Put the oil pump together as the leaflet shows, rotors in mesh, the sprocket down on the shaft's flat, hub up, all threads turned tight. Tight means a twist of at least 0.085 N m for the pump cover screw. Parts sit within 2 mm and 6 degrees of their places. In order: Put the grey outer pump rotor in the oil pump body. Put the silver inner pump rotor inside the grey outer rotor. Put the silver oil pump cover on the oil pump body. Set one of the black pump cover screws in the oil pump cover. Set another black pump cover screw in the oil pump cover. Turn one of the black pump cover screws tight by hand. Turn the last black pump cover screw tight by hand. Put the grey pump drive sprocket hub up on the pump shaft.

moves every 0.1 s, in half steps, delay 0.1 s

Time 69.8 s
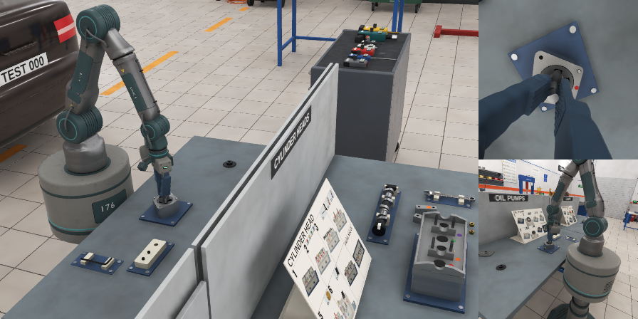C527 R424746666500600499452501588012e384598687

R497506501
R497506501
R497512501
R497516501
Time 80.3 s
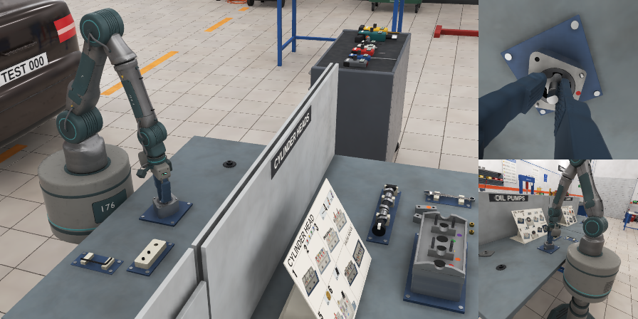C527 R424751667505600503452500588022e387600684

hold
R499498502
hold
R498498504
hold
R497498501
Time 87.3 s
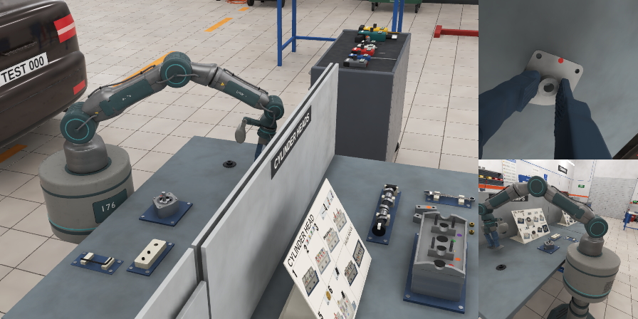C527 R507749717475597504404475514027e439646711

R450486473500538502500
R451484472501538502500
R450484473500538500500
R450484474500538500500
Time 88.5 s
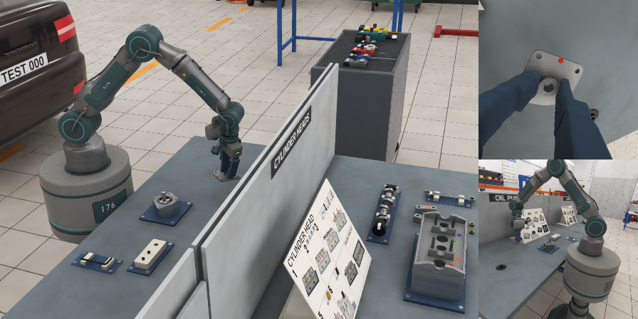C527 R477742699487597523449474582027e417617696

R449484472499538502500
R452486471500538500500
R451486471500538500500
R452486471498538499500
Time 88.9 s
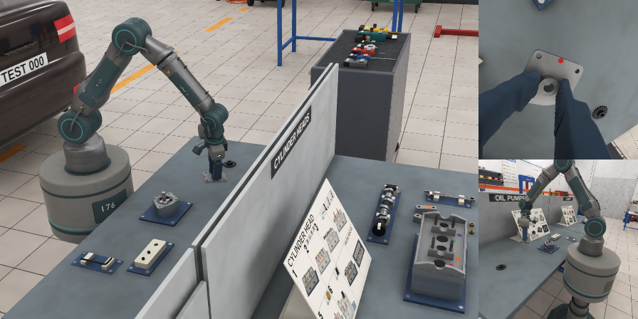C527 R466740692495597526479474594027e406609691

R451486471498538500500
R451486473500538502500
R452486470500538502500
R452486470500538500500
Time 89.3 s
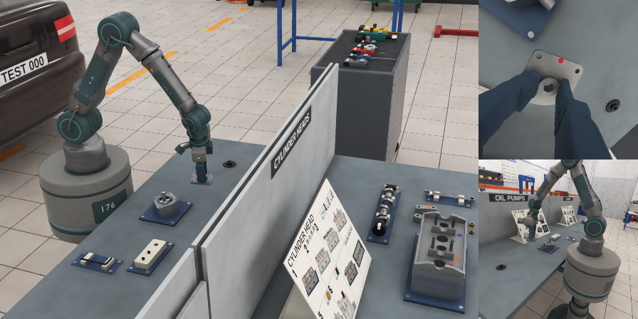C527 R457738687501597526503474597027e399604690

R452486471500538500500
R451486471498536500500
R450486470498536500500
R450486471500538500500
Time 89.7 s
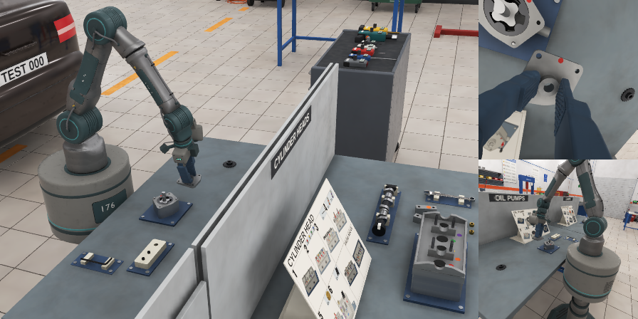C527 R446735679509597524533474591027e386598688

R451486471500538500500
R451488470498538501500
R451490470498538501500
R452494469498538501500
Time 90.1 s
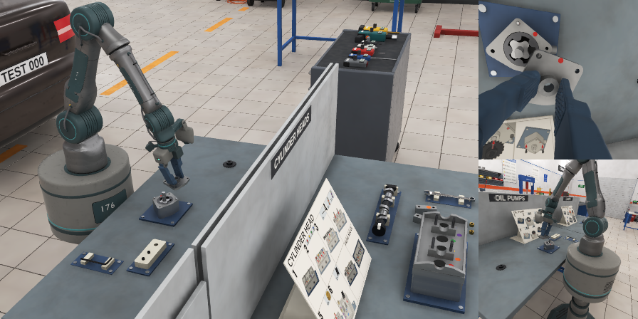C527 R436733673516597520558474577027e377595689

R454502472501536502500
R458512476500532500500
R472520483499520501500
R487522494
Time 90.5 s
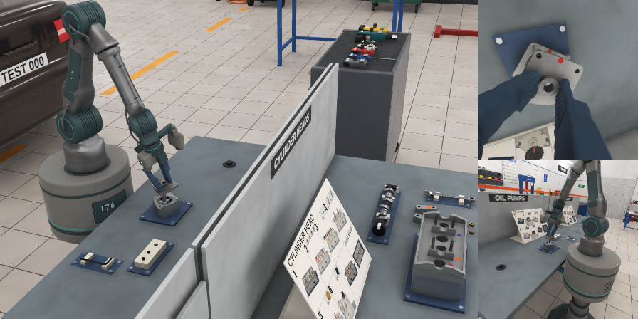C527 R428736667520597517574474562027e373594687

R496514499
hold
hold
hold
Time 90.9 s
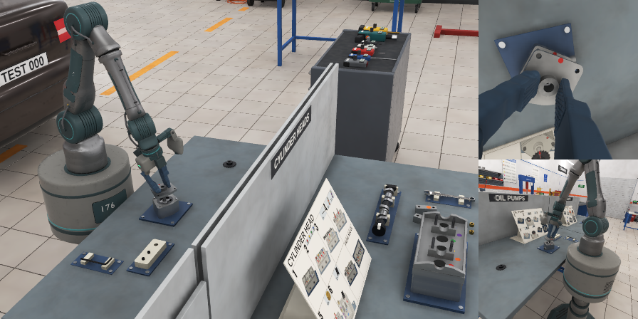C527 R427738667519597516574475562027e375595686

hold
hold
R500498503
R503498503
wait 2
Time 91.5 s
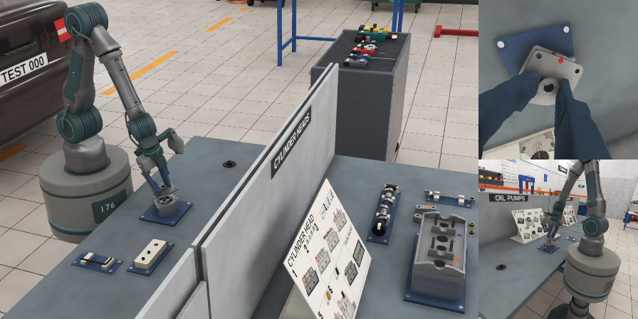C527 R428738667519597516574475562027e375595686

hold
R496500502501502498500
R496502502
R497504500
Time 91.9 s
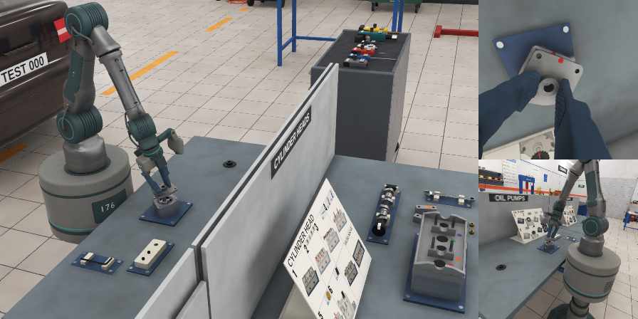C527 R428739668520597517574474561027e375595686

R497504500
R499506502
R499508502
R497508500
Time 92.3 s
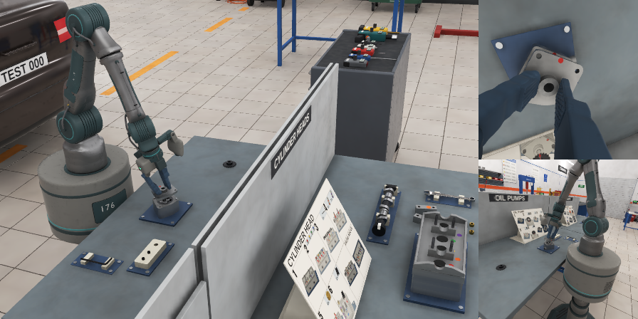C527 R428740667520597517574474562027e377596684

R497508500
R499508502
R499508502
R497508500
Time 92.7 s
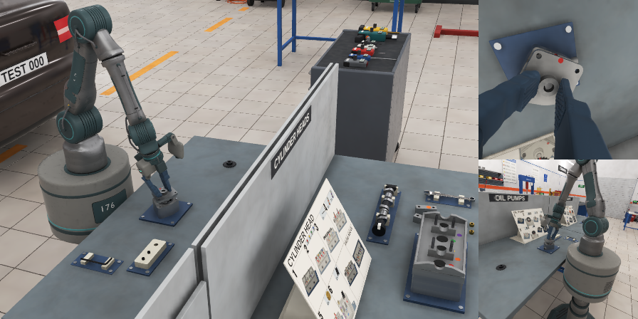C527 R428743667520597517574474562027e379597683

R497508500
R499508502
R499506502
R499506502
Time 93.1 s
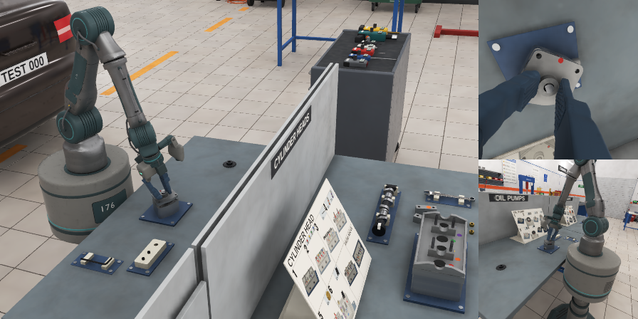C527 R428745667520597517574474562027e381598682

R497508500
R497508500
R497508500
R499504502
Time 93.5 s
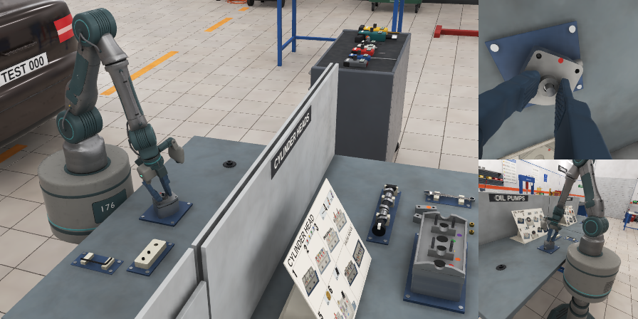C527 R428747667520597517574474562027e383599680

R499500502
hold
hold
R499500502500502500510
R499500502500502500507
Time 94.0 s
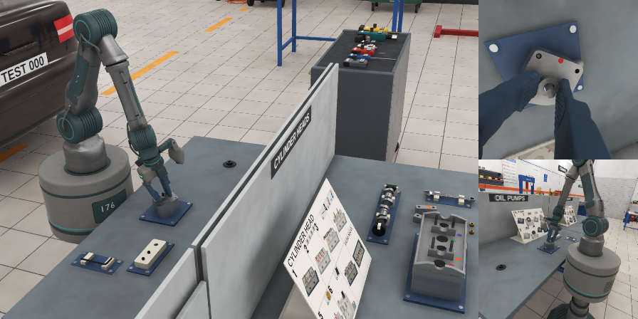C527 R428748667520597517575474561027e383599680

hold
hold
R497500500
R499498502
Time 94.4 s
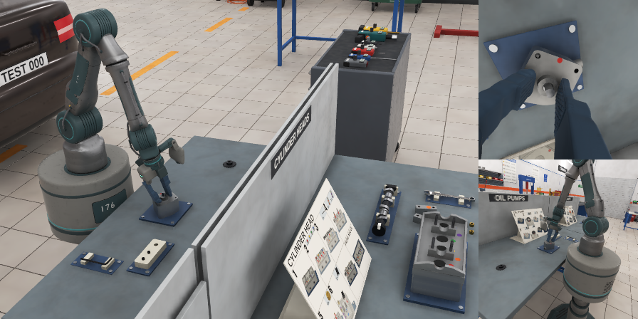C527 R428747668520597516575474561033e383599680

hold
R499498502
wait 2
R499484502
R499470502500500500483
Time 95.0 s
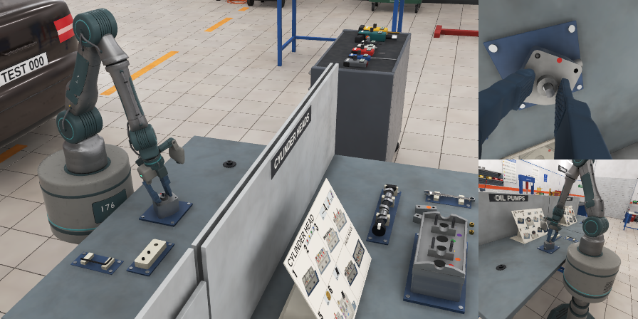C527 R428747668520597517575474561034e382598681

R497458500
R498454496
R497460482508506506500
R492470468514512514500
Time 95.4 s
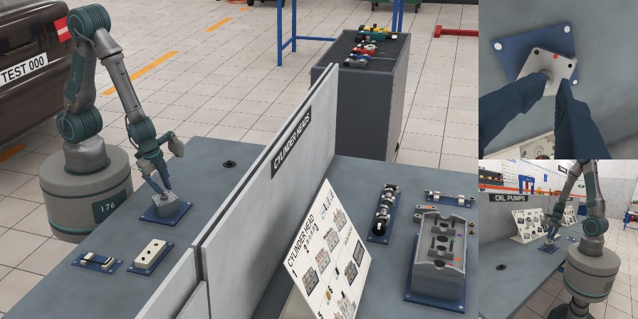C527 R428738667520597517575474561017e375595685

R490484454520518520500
R490496450522520521500
R490502450524522521500
R490504451525522520500
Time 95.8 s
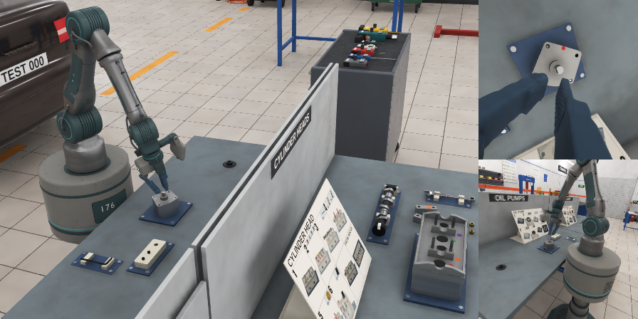C527 R426736657509595529586477546017e380599675

R490504453524520518500
R492506453525520517500
R492506455526522516500
R493506454527522513500
